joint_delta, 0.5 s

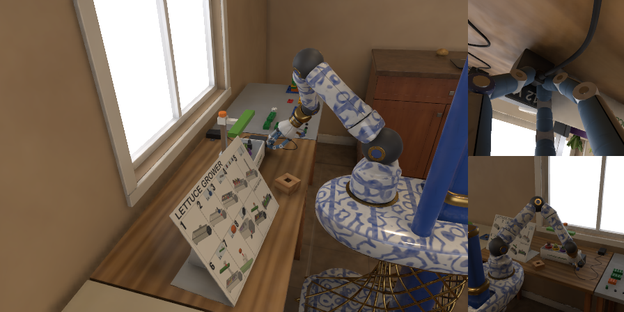R joints 20 48 -44 115 99 60 137, 453 -328 45, 63 5 -78, -8 100 1, 5, tips 0 -21 145, 1 2 145, -7 2 148. Torso joints 510. Base. Camera 221 924 757, 27 -81 -52, -96 -29 -4

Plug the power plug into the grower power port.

R496511509480508494512543t500534478i463477455m544477449 B500500500
